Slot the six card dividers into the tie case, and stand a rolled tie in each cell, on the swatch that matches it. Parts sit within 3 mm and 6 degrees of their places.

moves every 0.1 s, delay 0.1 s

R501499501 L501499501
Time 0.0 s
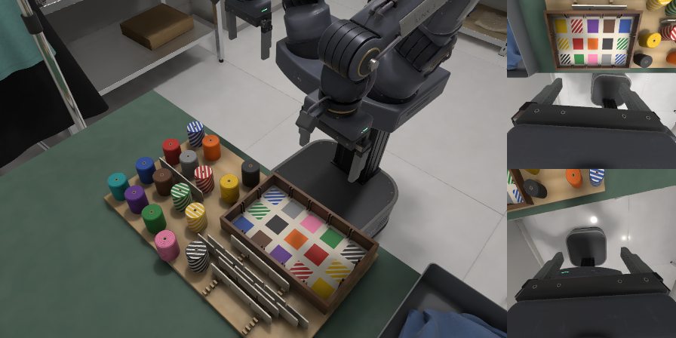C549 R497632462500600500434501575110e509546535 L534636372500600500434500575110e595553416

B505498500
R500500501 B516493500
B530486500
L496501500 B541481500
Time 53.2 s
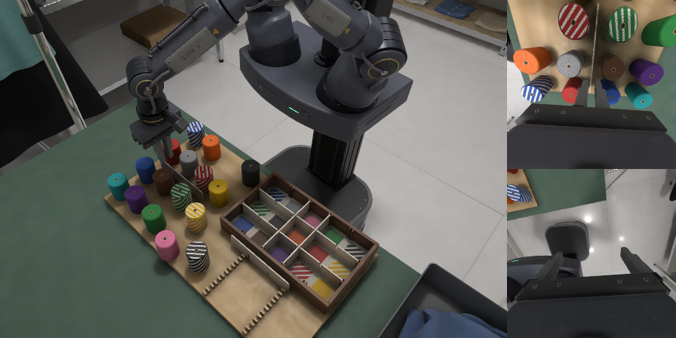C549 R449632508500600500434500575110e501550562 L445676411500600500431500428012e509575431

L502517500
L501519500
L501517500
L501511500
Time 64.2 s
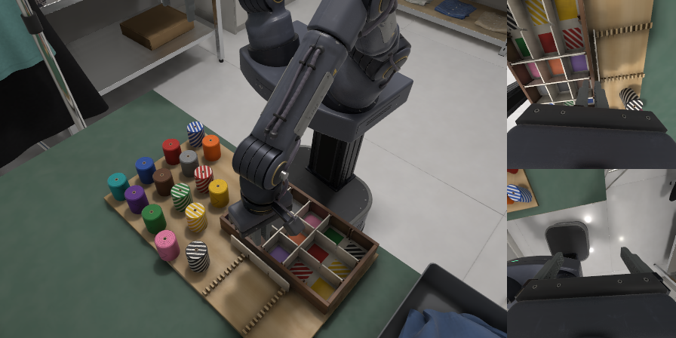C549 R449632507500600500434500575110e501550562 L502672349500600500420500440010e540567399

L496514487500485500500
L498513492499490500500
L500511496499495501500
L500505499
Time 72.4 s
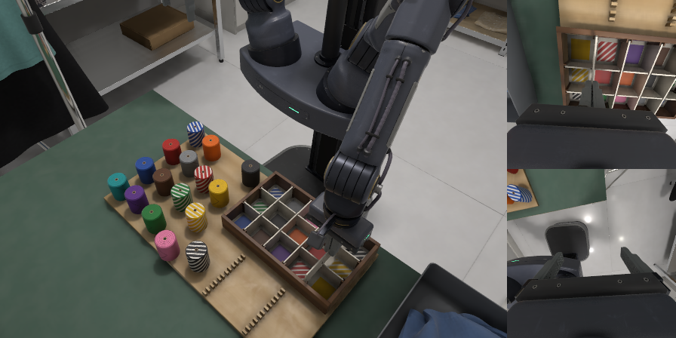C549 R449632507500600500434500575110e501550561 L538677347500600500429500570001e568563394

L500504500
L500509500
L501512501
L501512501
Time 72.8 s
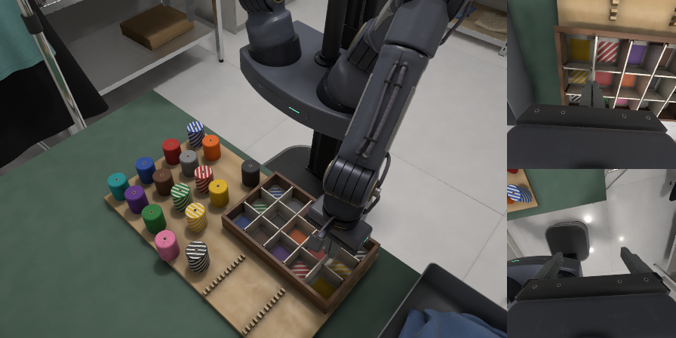C549 R449632507500600500434500575110e501550561 L538681347500600500429500570001e567564392

L501509501
L500506501
L500503501
hold
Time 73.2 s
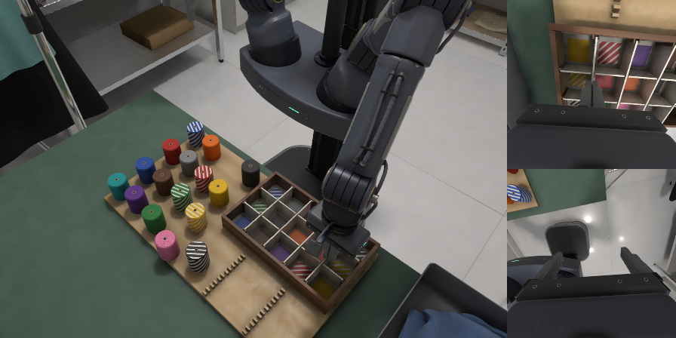C549 R449632507500600500434500575110e501550561 L538684347500600500429500570001e566566390

hold
L501500501500500500519
hold
hold
hold
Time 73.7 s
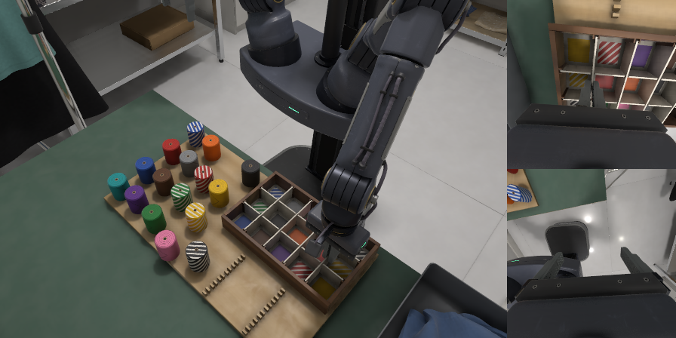C549 R449632507500600500434500575110e501550561 L538684347500600500429500570018e566566390

hold
L500499500
hold
hold
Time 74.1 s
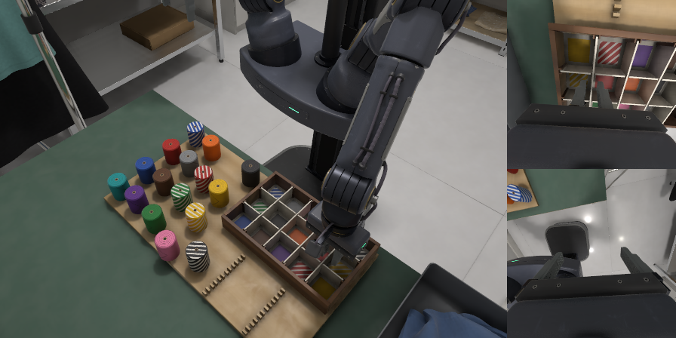C549 R449632507500600500434500575110e501550561 L538684347500600500429500570020e566566390

hold
L501493501
L501486501
L500478501
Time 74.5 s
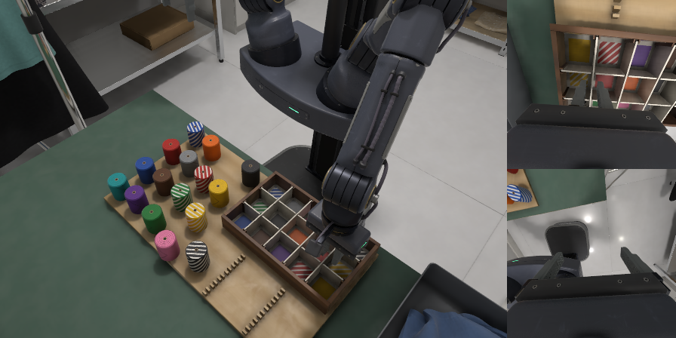C549 R449632507500600500434500575110e501550561 L538681347500600500429500570020e566565392

L498473501
L488475501
L477481501500500500537
L463488501
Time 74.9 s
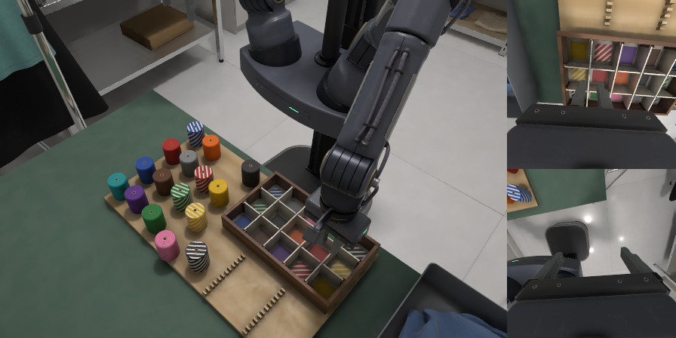C549 R449632507500600500434500575110e501550561 L533671347500600500429500570020e567561396

L453493501
L447497501e474511492
L448499501
L448500501
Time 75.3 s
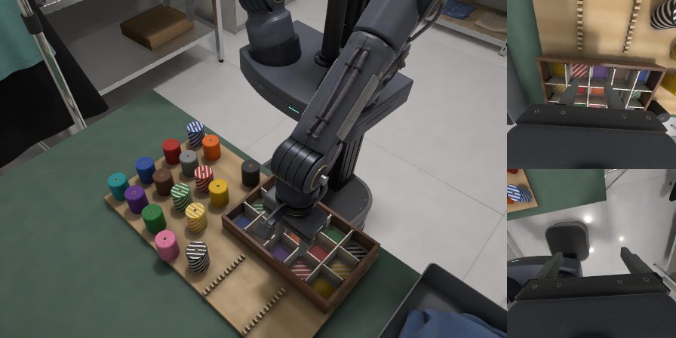C549 R449632507500600500434500575110e501550561 L514670347501600500429500570056e559564394

L448499501
L449499500
L449500500
L450501501
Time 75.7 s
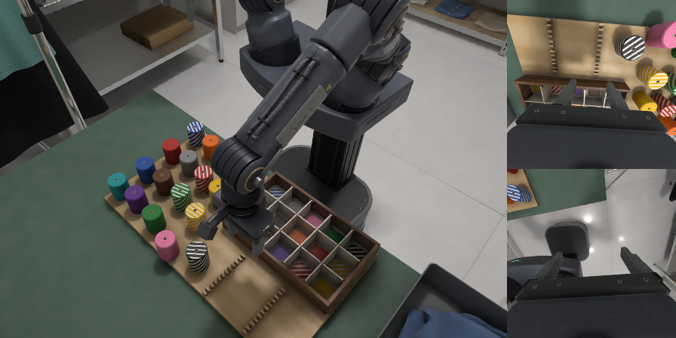C549 R449632507500600500434500575110e501550562 L489670348501600500429500570057e541573392

L453502501
L462506501
L471509501
L483510500
